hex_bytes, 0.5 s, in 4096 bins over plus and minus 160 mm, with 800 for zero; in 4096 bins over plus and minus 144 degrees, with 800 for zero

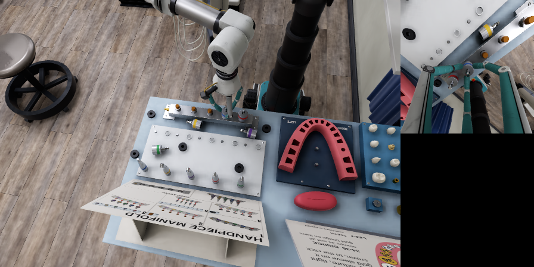R 27 808 490, 0 100 -1, -14 1 99, 27, tips 0 -18 199, 18 11 199, -18 10 200. Base. Camera 868, -7 89 45, 100 8 0

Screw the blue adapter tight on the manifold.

8048048027FF8019B7F088008577DE7897C27CE87A7C77C9800800800
